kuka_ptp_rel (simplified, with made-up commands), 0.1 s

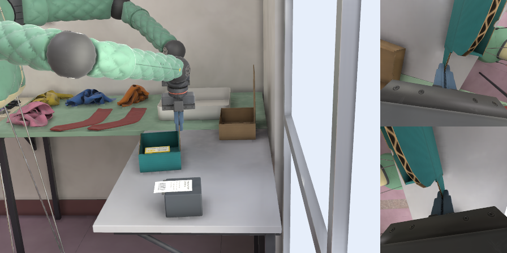R joints 86 37 -104 102 87 -70 -29, 757 -93 177, -3 10 -99, 100 7 -2, 2. L joints 87 48 -105 107 85 -69 -26, 733 205 178, -1 -10 -99, -100 -7 2, 2. Torso joints 801. Base. Camera 861 -1735 736, -4 95 -32, 100 2 -5

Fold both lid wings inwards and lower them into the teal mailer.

R: PTP_REL {A1 -0.18, A2 0.37, A3 0.15, A4 0.80, A5 -0.92, A6 0.19, A7 4.97}
R: GRIP(0.0)
L: PTP_REL {A1 -0.24, A2 0.43, A3 0.20, A4 0.99, A5 -1.15, A6 0.44, A7 4.65}
L: GRIP(0.0)
